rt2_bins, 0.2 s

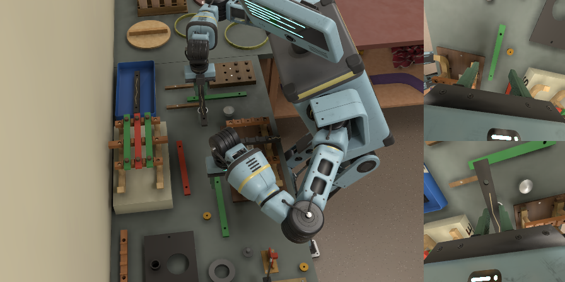R 436 -153 133, -1 0 -100, -100 2 1, 21. L 403 303 169, -1 0 -100, 100 0 -1, 66. Base. Camera 523 1180 1459, -6 -63 -77, -99 11 -2

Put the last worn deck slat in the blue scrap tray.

0 163 97 128 128 128 128 255 128 128 128 128 128 128 101 128 128 128
